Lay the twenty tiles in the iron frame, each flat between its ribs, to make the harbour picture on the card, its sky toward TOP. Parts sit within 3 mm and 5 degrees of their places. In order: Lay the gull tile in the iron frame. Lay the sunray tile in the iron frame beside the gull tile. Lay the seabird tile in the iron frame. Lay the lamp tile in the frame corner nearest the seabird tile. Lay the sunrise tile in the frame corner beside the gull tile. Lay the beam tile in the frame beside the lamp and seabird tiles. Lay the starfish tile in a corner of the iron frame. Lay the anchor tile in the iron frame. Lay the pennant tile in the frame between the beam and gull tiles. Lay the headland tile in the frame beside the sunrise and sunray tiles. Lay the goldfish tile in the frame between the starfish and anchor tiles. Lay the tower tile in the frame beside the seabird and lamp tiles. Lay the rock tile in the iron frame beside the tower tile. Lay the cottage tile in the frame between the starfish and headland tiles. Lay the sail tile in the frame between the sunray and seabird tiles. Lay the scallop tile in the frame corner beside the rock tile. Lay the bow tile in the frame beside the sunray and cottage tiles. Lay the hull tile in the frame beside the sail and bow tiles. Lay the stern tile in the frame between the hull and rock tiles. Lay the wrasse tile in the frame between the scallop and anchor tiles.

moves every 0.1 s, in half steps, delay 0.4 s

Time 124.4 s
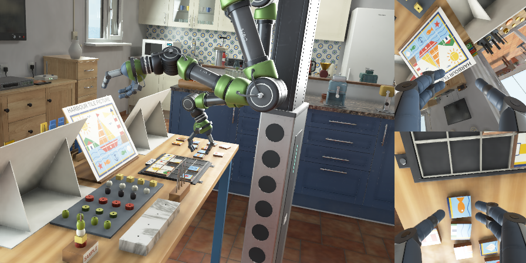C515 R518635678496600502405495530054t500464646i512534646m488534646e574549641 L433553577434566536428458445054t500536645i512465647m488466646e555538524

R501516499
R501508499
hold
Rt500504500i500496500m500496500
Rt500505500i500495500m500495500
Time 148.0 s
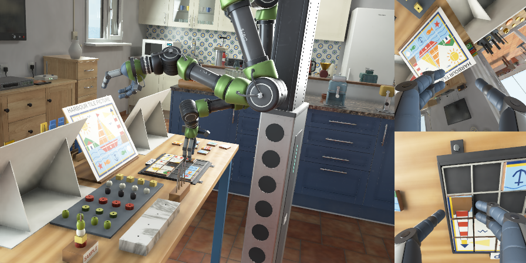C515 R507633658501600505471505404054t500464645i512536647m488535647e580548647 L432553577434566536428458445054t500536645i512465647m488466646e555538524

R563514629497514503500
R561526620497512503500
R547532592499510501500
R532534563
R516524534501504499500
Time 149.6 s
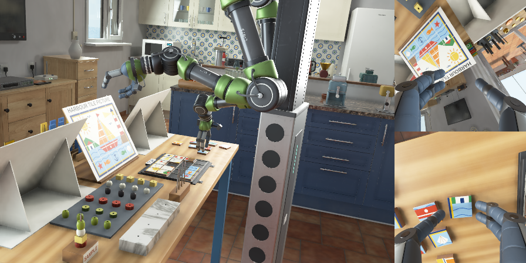C515 R524635694500600499458499409054t500464645i512535647m488535647e583547634 L433553577434566536428458445054t500536645i512465647m488466646e555538524

hold
Rt500505500i500495500m500495500
hold
hold
Rt500501500i500499500m500499500
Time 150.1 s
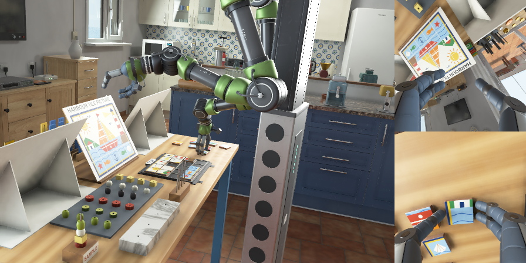C515 R524640693500600499458499409054t500464645i512535647m488535647e582547635 L433553577434566536428458445054t500536645i512465647m488466646e555538524

Rt500504499i500497499m500497499
Rt500505499i500496499
hold
R500502500i500497500
Rm500498500
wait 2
R500486500
R499470499499502501500
R495456486500514500500
R489452467500532500500
R478456439500560500500
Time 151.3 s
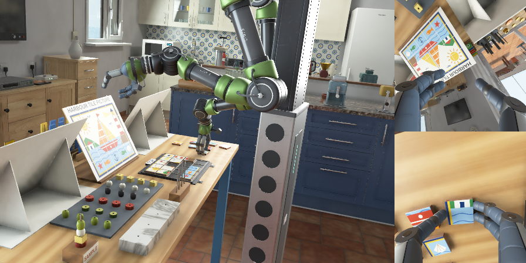C515 R524640693500600499458499409045t500468645i512530646m488531646e582547635 L433553577434566536428458445054t500536645i512465647m488466646e555538524

R468462416497584503500
R460472394495602512500
R456478381493612522500
R459486378490616531500
R462490381485618535500
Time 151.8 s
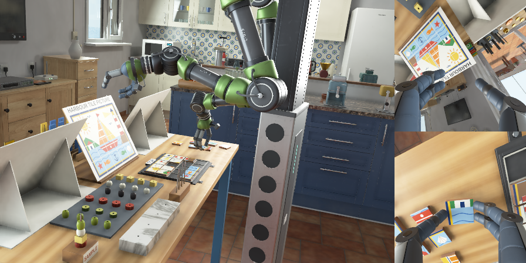C515 R521631687499600500438499421045t500469645i512531647m488531646e584547636 L433553577434566536428458445054t500536645i512465647m488466646e555538524

R464494387480622526500
R464496390474624513500
R461498393471622494500
R456500390467620478500
R450502384469618468500
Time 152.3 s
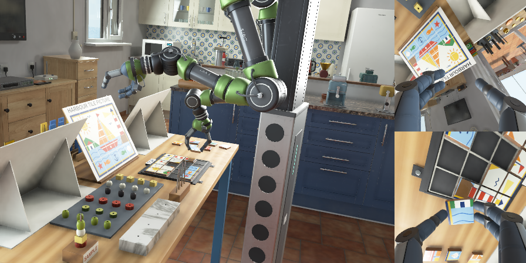C515 R512628662479598503402480492045t500469645i512531647m488531646e586547641 L432553577434566536428458445054t500536645i512465647m488466646e555538524

R449504376472616466500
R451508372479620473500
R454510372484622482500
R461514380489618491500
R465516394490606495500
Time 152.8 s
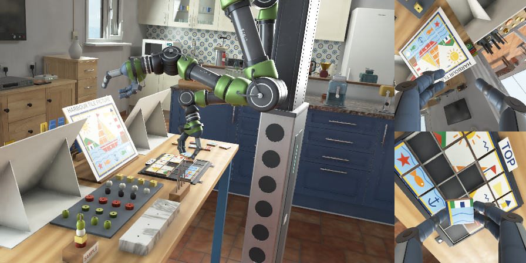C515 R502628639490599500433493574045t500469645i512531647m488531646e581548644 L432553577434566536428458445054t500536645i512465647m488466646e555538524

R474518419492582499500
R479518443493558501500
R488514468496534501500
hold
hold
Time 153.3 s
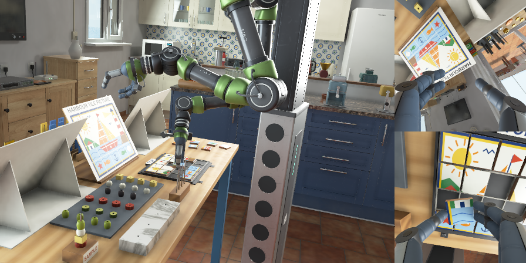C515 R494631614500600496510504599045t500469645i512531647m488531646e576549647 L433553577434566536428458445054t500536645i512465647m488466646e555538524

hold
R500500500499500501500
hold
hold
hold
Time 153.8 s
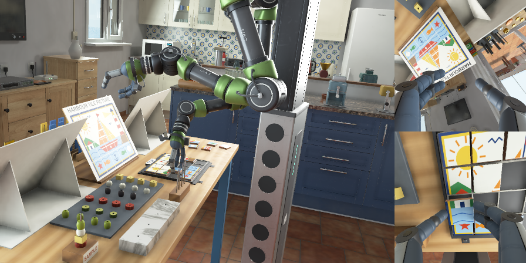C515 R491633608499600494530506595045t500469645i512531647m488531646e576549648 L432553577434566536428458445054t500536645i512465647m488466646e555538524

R500512500501500501500
R500524500
R501528499
R500524500501500501500t500503500
Rt500501500i500499500m500499500
Rt500499500i500501500m500501500
